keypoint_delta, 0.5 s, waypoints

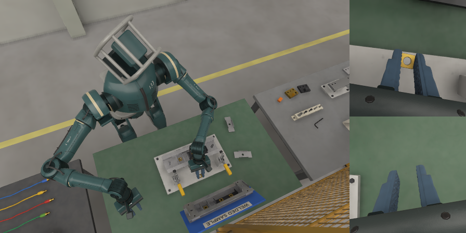R -144 1051 48, 26 91 -34, -79 -1 -62, 25. L 180 1161 229, 16 87 -47, -95 0 -31, 18. Base. Camera 2067, 3 89 46, 100 -3 0

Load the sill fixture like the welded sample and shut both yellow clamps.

R500500500 L511468613525501509489501501 B500500500
